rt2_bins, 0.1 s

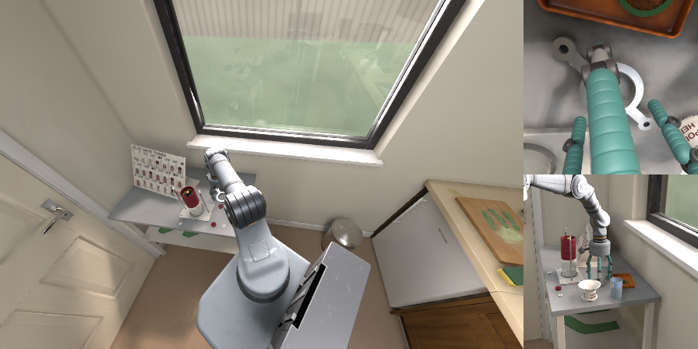R 601 -276 28, 0 1 -100, -30 -95 0, 96. Base. Camera -13 105 990, 40 -53 -75, -80 -60 0

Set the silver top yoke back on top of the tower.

0 128 128 125 128 128 128 105 128 128 128
